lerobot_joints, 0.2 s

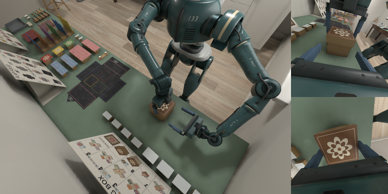R joints 96 -18 -109 54 -71 76 -22, 461 152 915, -1 2 -100, -100 -1 1, 106. L joints 62 62 -90 72 -11 73 -116, 460 255 895, 2 -98 -22, -100 -2 -1, 110. Torso joints 383. Base. Camera 753 365 1643, -32 -38 -87, -67 74 -8
{"right_j1.pos": 96.5, "right_j2.pos": -17.6, "right_j3.pos": -109.2, "right_j4.pos": 54.0, "right_j5.pos": -71.3, "right_j6.pos": 76.1, "right_j7.pos": -22.5, "right_grip.pos": 97, "left_j1.pos": 61.6, "left_j2.pos": 61.8, "left_j3.pos": -89.7, "left_j4.pos": 72.3, "left_j5.pos": -11.2, "left_j6.pos": 73.1, "left_j7.pos": -115.7, "left_grip.pos": 100, "t1.pos": 383.4, "forward.pos": 0.0, "left.pos": 0.0, "turn_left.pos": 0.0}

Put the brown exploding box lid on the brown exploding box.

{"right_j1.pos": 96.1, "right_j2.pos": -17.8, "right_j3.pos": -109.6, "right_j4.pos": 53.8, "right_j5.pos": -71.6, "right_j6.pos": 75.8, "right_j7.pos": -22.4, "right_grip.pos": 92, "left_j1.pos": 61.6, "left_j2.pos": 61.6, "left_j3.pos": -89.7, "left_j4.pos": 71.9, "left_j5.pos": -11.2, "left_j6.pos": 73.3, "left_j7.pos": -115.7, "left_grip.pos": 100, "t1.pos": 382.9, "forward.pos": 0.0, "left.pos": 0.0, "turn_left.pos": 0.0}
